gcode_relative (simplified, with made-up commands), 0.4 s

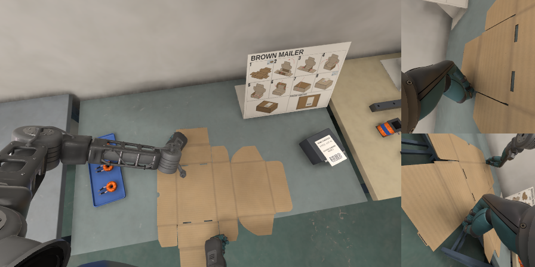R 132 -101 792, 26 -39 -88, 71 70 -10, 0, tips 13 38 123, 21 47 125, 4 49 125, -12 51 122. L 404 251 797, -2 47 -88, -98 16 10, 0, tips 13 -39 124, 21 -48 125, 4 -49 125, -13 -51 122. Base. Head 26 69. Camera 210 24 1639, 33 16 -93, 44 -90 0

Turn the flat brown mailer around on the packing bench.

T1 G91 G1 X-20.9 Y56.9 Z0.0 A0.0 B0.3 C10.8 S0.0
T2 G91 G1 X63.5 Y-38.2 Z0.7 A-0.2 B0.0 C-3.7 S0.0
